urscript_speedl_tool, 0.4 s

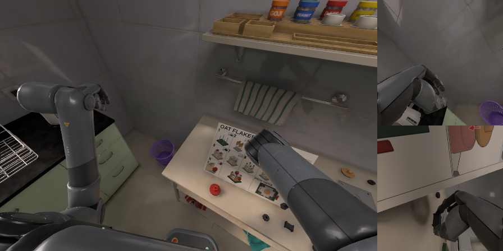R 592 696 163, 65 74 -19, 42 -14 90, 12, tips 14 27 123, 25 64 125, 6 46 63, -14 43 57. L -345 333 430, -5 94 34, 9 34 -94, 14, tips 16 -31 123, 25 -62 124, 6 -62 124, -13 -40 66. Base. Camera 737, 0 73 68, 100 0 0

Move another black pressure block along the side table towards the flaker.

speedl(in_tool([0.017, -0.005, 0.020, 0.00, 0.00, 0.00]), a=5) # right
rq_move(255) # right
set_thumb([0.000, -0.034, 0.016]) # right
set_index([0.001, 0.032, 0.017]) # right
set_middle([0.000, 0.000, 0.000]) # right
set_ring([0.000, 0.000, -0.003]) # right
speedl(in_tool([0.000, 0.000, 0.000, 0.00, 0.00, 0.00]), a=5) # left
rq_move(217) # left
set_thumb([0.000, 0.000, 0.000]) # left
set_index([0.000, 0.000, 0.000]) # left
set_middle([0.000, 0.000, 0.000]) # left
set_ring([0.000, 0.000, 0.000]) # left
set_base([0.000, 0.000, 0.000])
